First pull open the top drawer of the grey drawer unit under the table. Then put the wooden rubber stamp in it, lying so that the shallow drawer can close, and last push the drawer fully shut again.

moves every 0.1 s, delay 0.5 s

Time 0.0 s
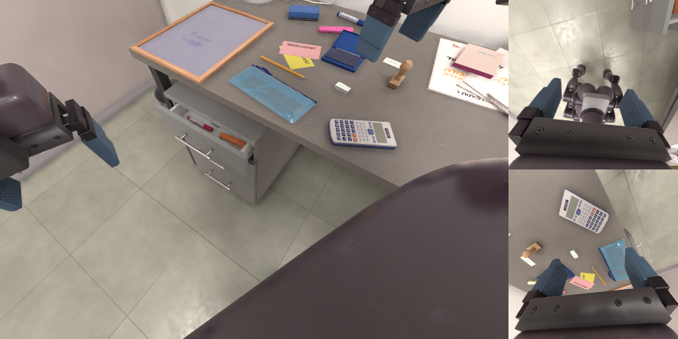C559 R552548335500600500416500446094e618464291 L443556280500600500584500553094e368525239

hold
L501506503501499499500
L502514509504497498494
L504526516507495497500
L505537523510493496496
L507544528512491495500
R500500500 L507547531514490495494
L508547532515490495500
L508547533515490494495e508536496
L508547534516490494500e510537496
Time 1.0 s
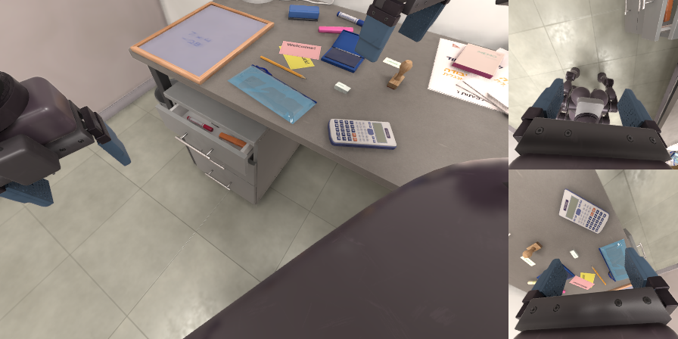C559 R552548335500600500416500446094e618464291 L444566286504600508581492558084e368532239

L508546534516489494493e512539496
L509545535516489494500e515542496
L508543537516489494493e518542496
L506543538517490494500e520541495
L503543538516491493493e521539493
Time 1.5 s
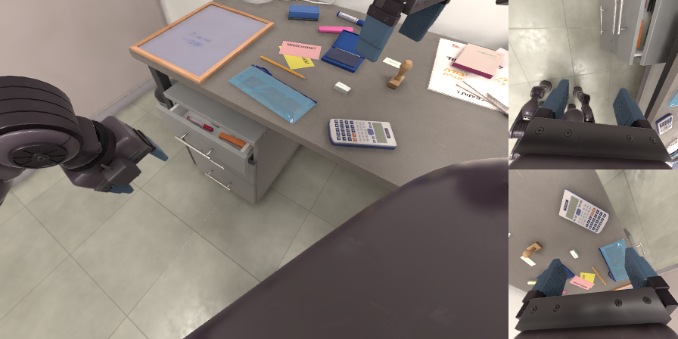C559 R552548335500600500416500446094e619464291 L448590302509594534568470567073e372551238

L497543538515492493500e520536491
L492543537515493493493e520534490
L488543536514495493500e520531491
L484543535513495493493e522529492
L481540534512496494500e522525495
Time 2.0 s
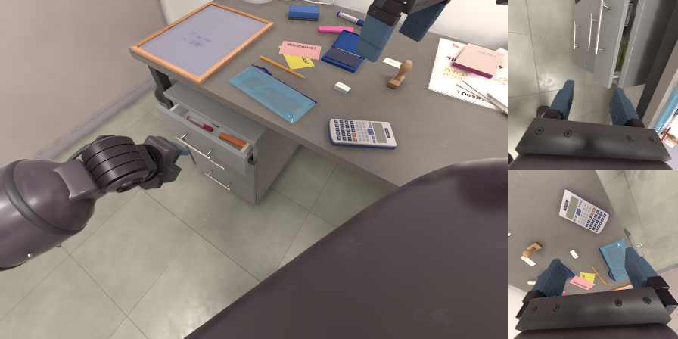C559 R552548334500600500416500446094e618464291 L452612320510580559552445565052e382571236

L480539531511497494500e523523498
L481532526509498495500e521518500
L485525519507498496500e517514501
L491513511505499498500
L496507504502499499497
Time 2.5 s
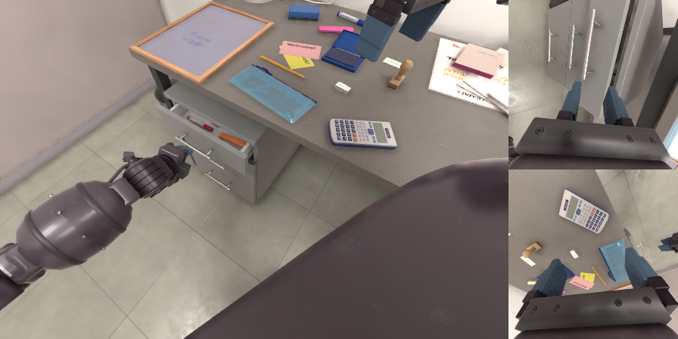C559 R552548335500600500416500446094e618464291 L446634338512563576539426555038e392586232

hold
hold
hold
hold
hold
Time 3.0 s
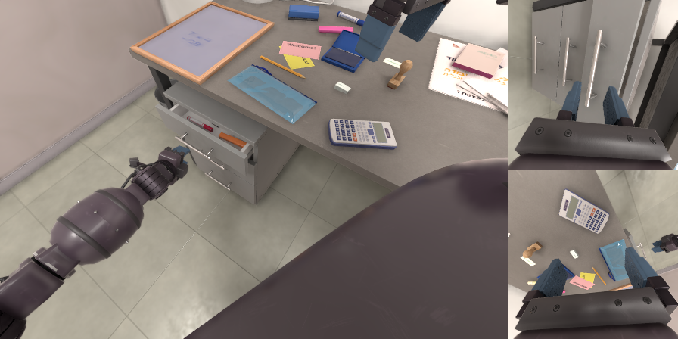C559 R552548334500600500416500446094e619464291 L440645346514554583534419547038e400592233

L501500502
L501504507
L502509514
L503515522
L504518528
L504518527
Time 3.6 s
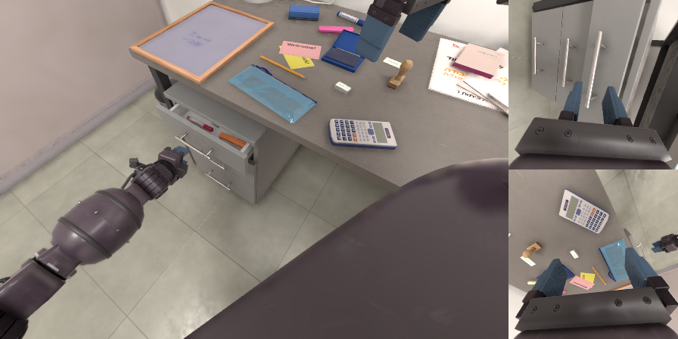C559 R552548334500600500416500446094e618464291 L440645346514554583533419548035e400592233

L503515523
L503512518
L502509514
L501505508
L500502502
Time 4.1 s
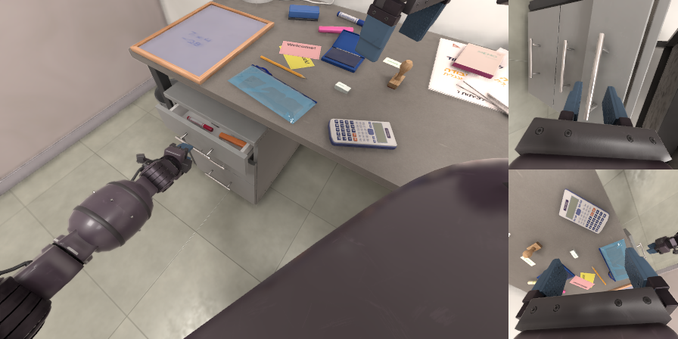C559 R552548334500600500416500446094e618464291 L441651356514554583533418547035e409592243

hold
L500500500500500500465
hold
hold
hold
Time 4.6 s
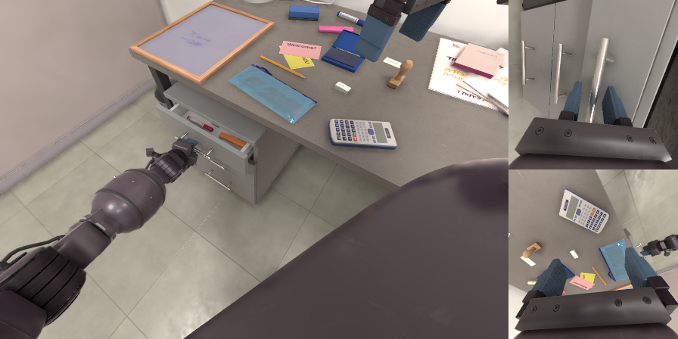C559 R552548334500600500416500446094e618464291 L442656363514554583533419547035e416591250

hold
hold
L500501499
hold
hold
R504503509499499503495e507509503 L494501491
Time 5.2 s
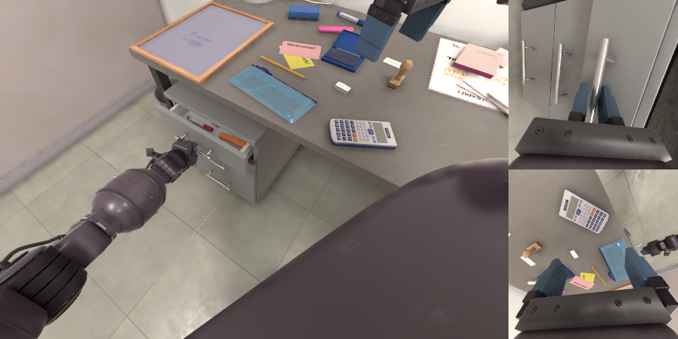C559 R552548334500600500416500446094e618464291 L442656363514554583534419547012e416591250

R509506520498498506485e513518506 L488500482
R516510531497497510500e513520506 L480500472
R522513537497496512476 L476500466
R530516539500496513500 L472500461e466501462
R536519537503496512485 L470500458e466498460
R542521531507496511500 L469500457e468496460
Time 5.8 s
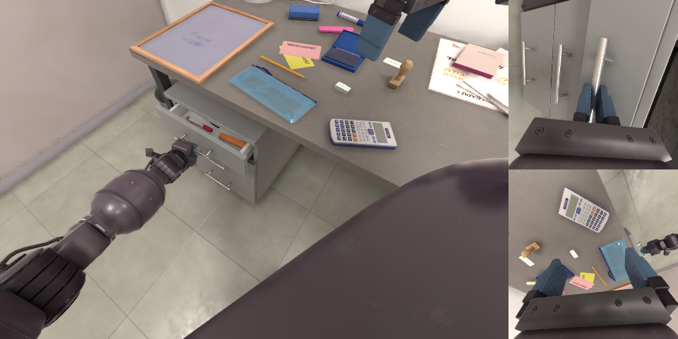C559 R554549338496600498417496445094e621468292 L440656360514554583534418547012e413592247

R545523525510497510497 L468500456e470494459
R549523519513498508500 L468500456
R551522513515498507500 L468500456
R553522508517499505500 L468500457
R552522503518500504500 L467500457
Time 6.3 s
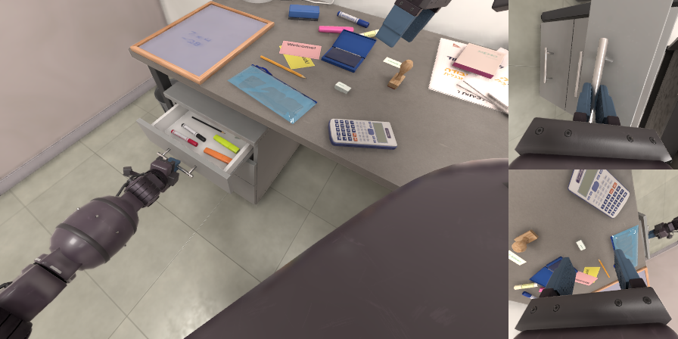C559 R569558356475597498424479439064e626475292 L427656340514554583534418547012e398593227

R550521499518500503500 L467500457
R547520497517500503497 L467500457
R538516497514501502500 L467500458
R526512497510501501500 L469500461
R513506498506500500500 L473500468
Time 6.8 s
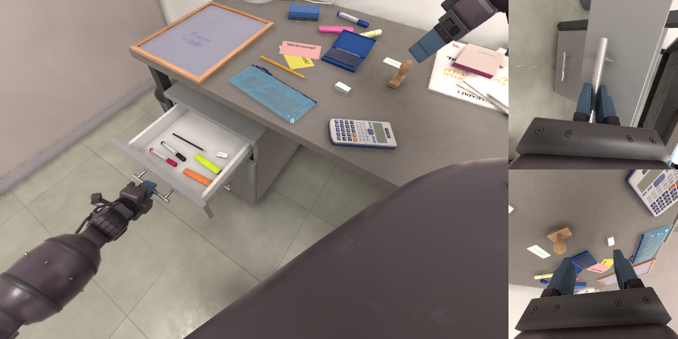C559 R595569363463590522428487432061e633480282 L411656318514554583534418547012e386590205

R505502499502500500500 L479500476
L487500488
L493500496
L496500501500499500500
hold
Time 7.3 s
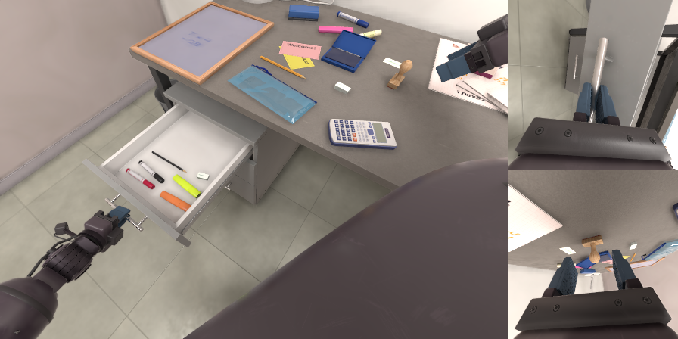C559 R612576362460582541428500431058e640491270 L397656297515554583533418547012e380584187

hold
hold
R496504505500499500500
R491509511500498500494
R485514518500497500500
R481517521500496500491
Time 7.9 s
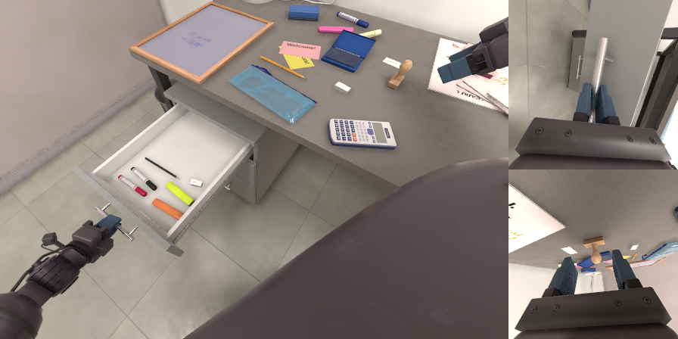C559 R612576362461582541428500431058e640491270 L395656294515554583533418547012e379582185

R479517522500496500500
R481517521500497500500
R485513516
R489509510
R494504505
hold
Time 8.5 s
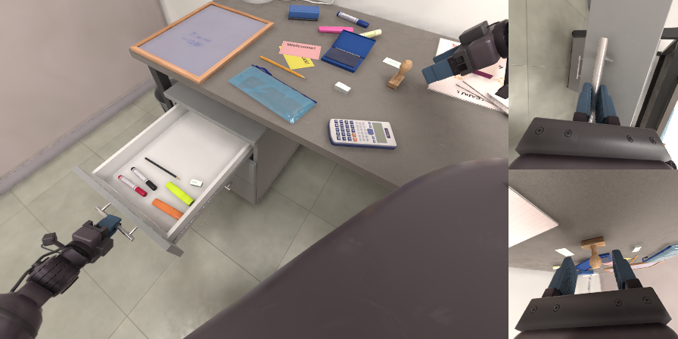C559 R606582369458582539431500427054e639495282 L395656294515554583533418547012e379582184

hold
R500500500500500500460
R500500500500500500460
R500500500500500500460
hold
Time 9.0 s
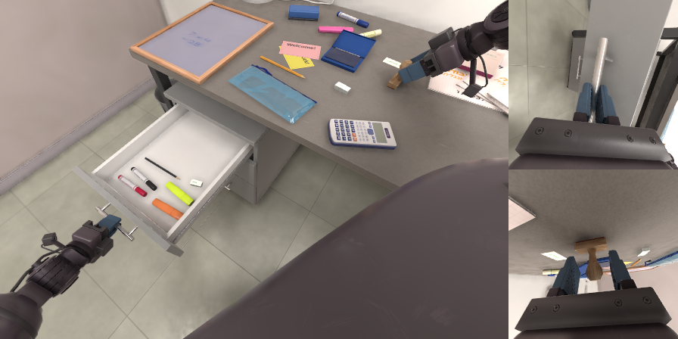C559 R600587375458582539432500426049e637497290 L395656294515553583533418547012e379582184

hold
R500500500500500500462
hold
hold
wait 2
R500490500501498497500
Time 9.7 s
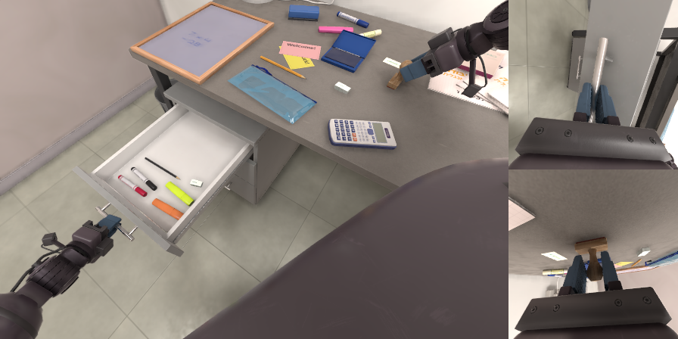C559 R600587375458582539432500426026e637497290 L395656294515553583533418547012e379583184

R499477500501495495500
R493464498501492492500
R485459496501489490500
R470465494501486489500
R456475491500484490500
R447486489499483492500
R444492488498483492500
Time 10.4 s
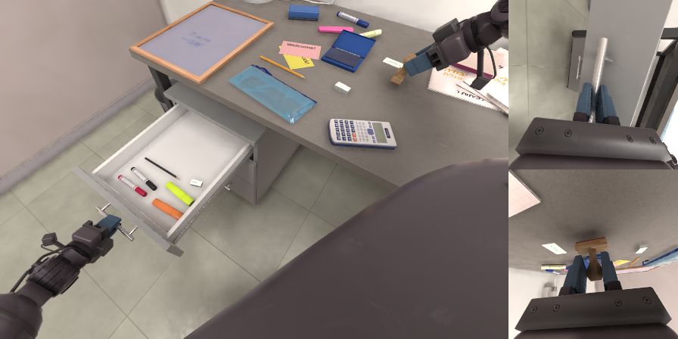C559 R599579375460584537437505422025e636492287 L395656294515553583533418547012e379583184

R443494488498483492500
R443494488498483492500
R444494487498483493500
R444494487498483493500
R444495488498484493500
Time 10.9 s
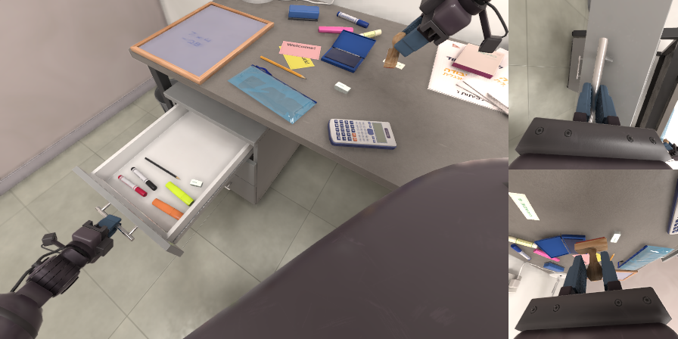C559 R577568370466590527462513408025e631483291 L395656294515553583533418547012e379583184

R444495488498484492500
R444496488498484492500
R444497488499483492500
R444498489500483492500
R445500489500484491500e459534549
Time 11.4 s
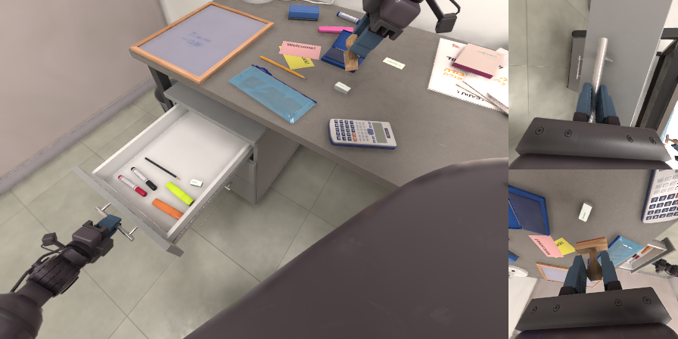C559 R549565363473595515492513401025e625488307 L395656294515553583533418547012e379583184

R445504490501485490500e451534547
R444506490502484490500e443533544
R445510490502485490500e440531538
R446512491503485490500e435527532
R447516491505486489500e433524527
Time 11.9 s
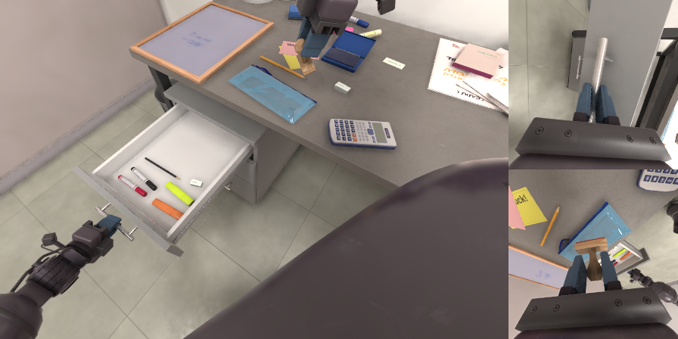C559 R520563357485599507523510403025e611504331 L395656294515554583533418547012e379582184

R448521492506486488500e431523521
R450524493508487488500
R452526493509488488500
R454531494510488488500
R456536496511489488500
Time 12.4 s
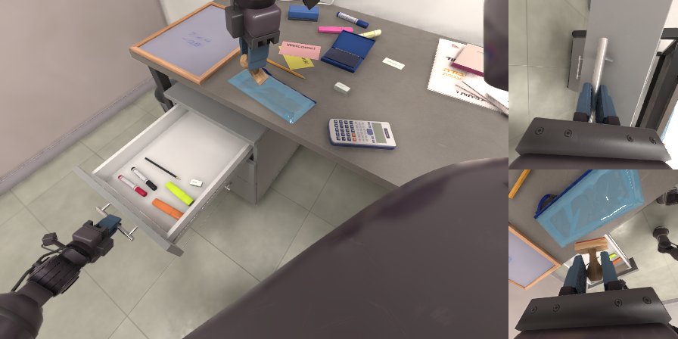C559 R492568352501599510549508413025e579519350 L395656294515554583533418547012e379583185

R460539497513490489500
R462541498514491489500e442518489
R464543498514491489500e444518485
R464543499514491489500e445520480
R467546500514491490500e449523477
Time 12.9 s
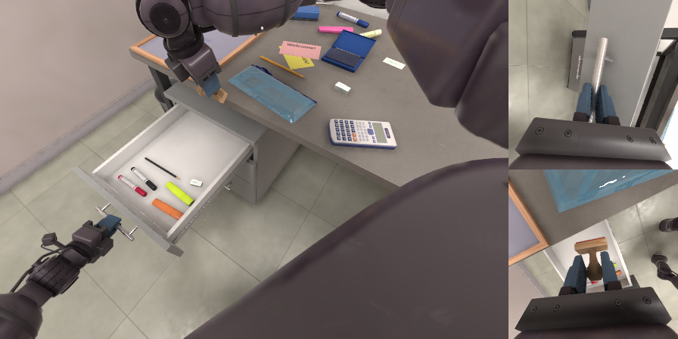C559 R468583349519594528568507427025e545530353 L395656294515554583533418547012e379582184

R470548502514492490500
R475551504512492490500
R479552506511492490500
R485554509509492491500
R491556512508493492500
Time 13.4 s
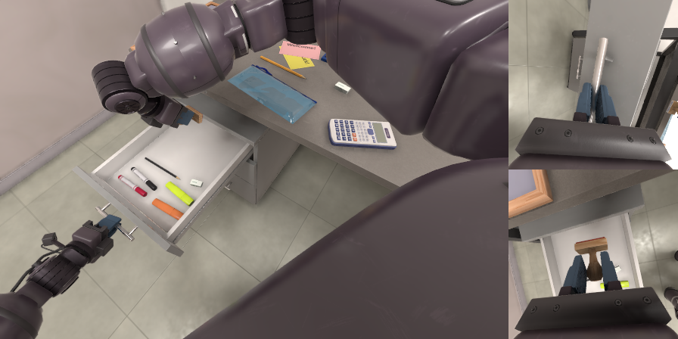C559 R449604348530579553580509441025e516540345 L395656294514554583533418547012e379583184

R499555515505494494500
R505552516503495495500e490531472
R508541514502496496500e494524478
R507530511501497497500
R505517506
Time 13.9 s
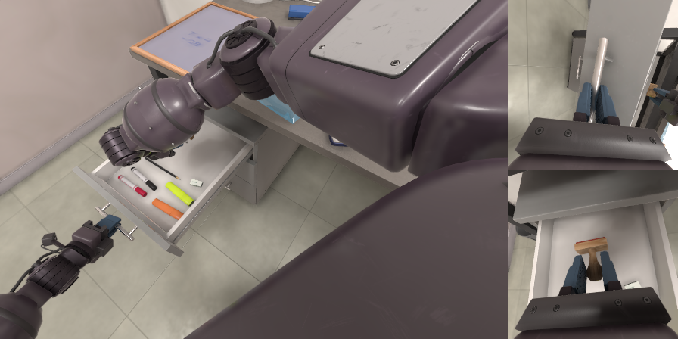C559 R439630350534562571588504454025e498556328 L395656294515554583533418547012e379582184

R503507503
hold
hold
hold
hold
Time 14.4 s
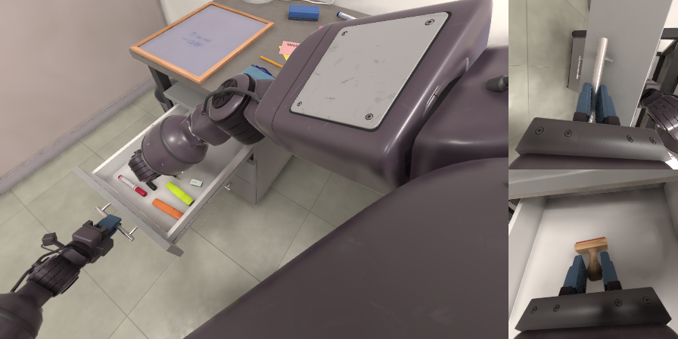C559 R441649356534557575591500459025e494568317 L395656294515554583533418547012e379583184

R500509500
R500518501
R500522500
R499517501
R499510500
hold
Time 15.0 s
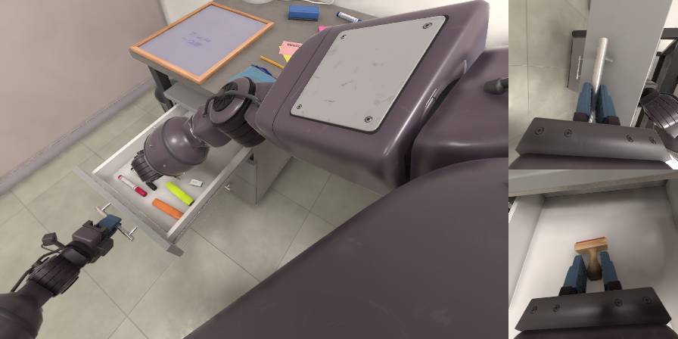C559 R442649356533557575591500459025e494569317 L395656294515553583533418547012e379583184

hold
hold
R501502499499500500519
R501500499
R501499500
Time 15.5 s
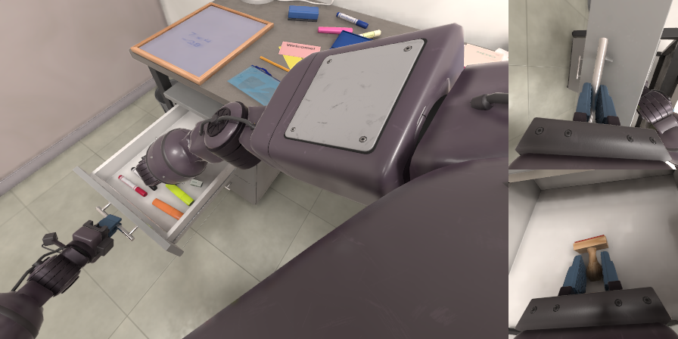C559 R441656357534556575591500459026e492575309 L395656294515553583533418547012e379583185

hold
hold
hold
hold
hold
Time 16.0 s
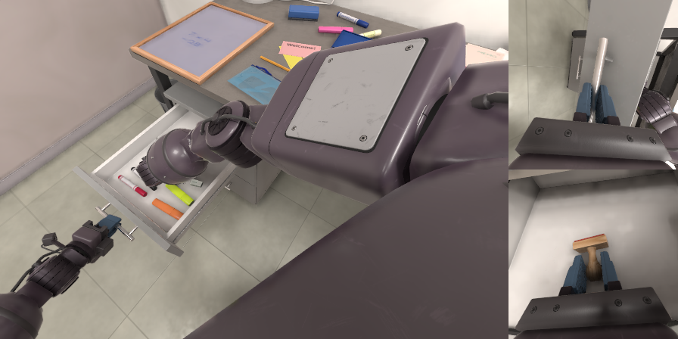C559 R442656356533557575591500459025e492574310 L395656294515553583533418547012e379583184

hold
R500491499
R499479497500500500503
R497464497
R496455496500500500509e506466531
R494447498e504461530
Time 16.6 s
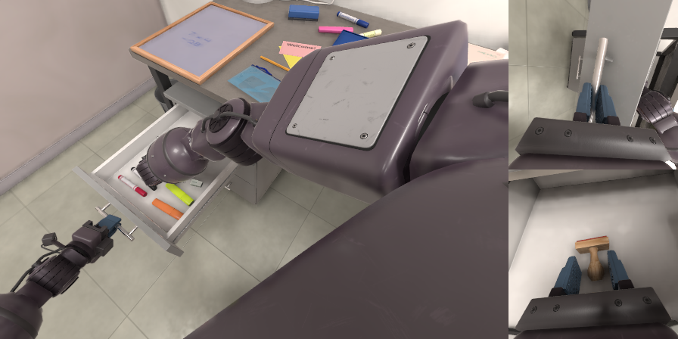C559 R442655356533557575591500459045e493574311 L395656294515553583533418547012e379582184

R493445500500501500513
R491445503
R490445506499500500518 L498500503
R489447509 L503500510
R489452511500500499513 L511500521
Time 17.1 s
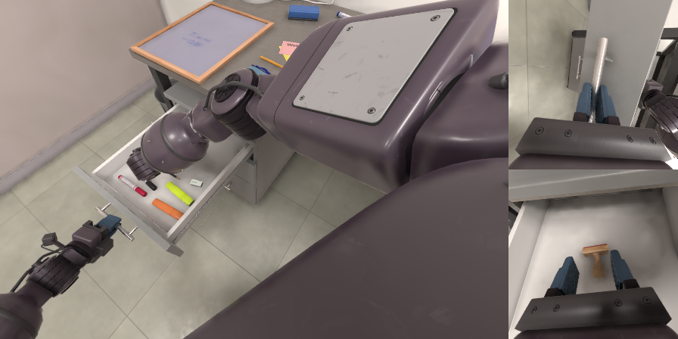C559 R440640355533557575591501460054e496560325 L395656294515553583533418547012e379583184

R491464510e496476504 L520500534
R492475508 L525500541
R496487504 L527500544e510511541
R498496502 L528500545e511510543
L529500546e514510543
